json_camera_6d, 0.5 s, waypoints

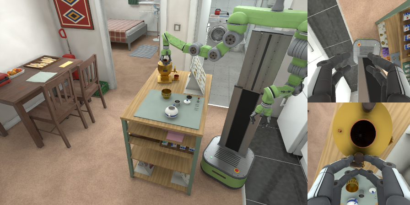R 116 -378 1742, 2 81 58, 98 -12 13, 20, tips 18 -17 147, 18 19 146, -18 6 142, -18 -6 142. L 730 142 1252, 2 81 58, -78 -35 51, 40, tips 18 28 146, 18 -28 146, -18 -28 146, -18 28 146. Base. Camera 1794, -2 -81 -58
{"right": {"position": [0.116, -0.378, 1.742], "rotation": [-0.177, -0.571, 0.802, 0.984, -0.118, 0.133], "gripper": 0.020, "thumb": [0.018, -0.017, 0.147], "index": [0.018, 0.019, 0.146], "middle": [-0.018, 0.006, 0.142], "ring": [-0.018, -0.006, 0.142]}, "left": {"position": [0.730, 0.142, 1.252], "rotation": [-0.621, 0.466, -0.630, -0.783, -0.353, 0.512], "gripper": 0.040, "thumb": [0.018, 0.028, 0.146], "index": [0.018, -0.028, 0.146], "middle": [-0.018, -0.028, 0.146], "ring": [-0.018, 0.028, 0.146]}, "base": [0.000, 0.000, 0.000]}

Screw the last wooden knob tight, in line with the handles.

{"right": {"position": [0.101, -0.381, 1.746], "rotation": [0.695, -0.429, 0.576, 0.718, 0.394, -0.573], "gripper": 0.005, "thumb": [0.018, -0.006, 0.143], "index": [0.018, 0.004, 0.141], "middle": [-0.018, 0.002, 0.140], "ring": [-0.018, -0.002, 0.140]}, "left": {"position": [0.730, 0.143, 1.252], "rotation": [-0.621, 0.462, -0.633, -0.784, -0.353, 0.511], "gripper": 0.040, "thumb": [0.018, 0.029, 0.146], "index": [0.018, -0.027, 0.146], "middle": [-0.018, -0.027, 0.146], "ring": [-0.018, 0.027, 0.146]}, "base": [0.000, 0.000, 0.000]}
